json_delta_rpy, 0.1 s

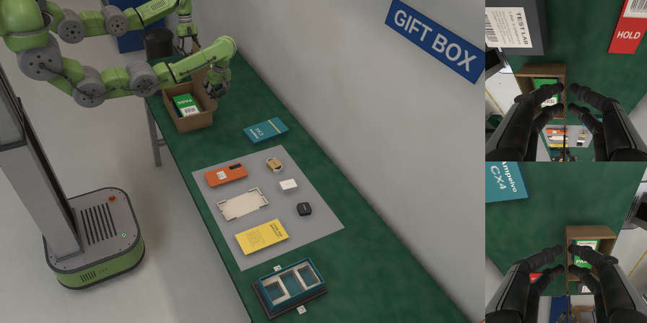R 655 -126 206, -1 29 -96, -100 1 1, 7, tips 18 -12 146, 18 11 146, -18 11 146, -18 -11 146. L 661 178 205, -2 -29 -96, 100 -3 -1, 7, tips 18 13 146, 18 -11 146, -18 -11 146, -18 11 146. Base. Camera 158 -1273 1133, 34 59 -73, 90 -44 5

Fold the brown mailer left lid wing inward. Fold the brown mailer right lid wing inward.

{"right": {"position": {"x": -0.3, "y": -0.5, "z": -0.5}, "grip": 0.00, "thumb": {"thumb_x": 0.0, "thumb_y": 2.1, "thumb_z": 0.0}, "index": {"index_x": 0.0, "index_y": -1.5, "index_z": 0.0}, "middle": {"middle_x": 0.0, "middle_y": -1.5, "middle_z": 0.0}, "ring": {"ring_x": 0.0, "ring_y": 1.7, "ring_z": 0.0}}, "left": {"grip": 0.00, "thumb": {"thumb_x": 0.0, "thumb_y": -2.8, "thumb_z": 0.3}, "index": {"index_x": 0.0, "index_y": 2.5, "index_z": 0.3}, "middle": {"middle_x": 0.0, "middle_y": 2.7, "middle_z": 0.2}, "ring": {"ring_x": 0.0, "ring_y": -2.7, "ring_z": 0.2}}}
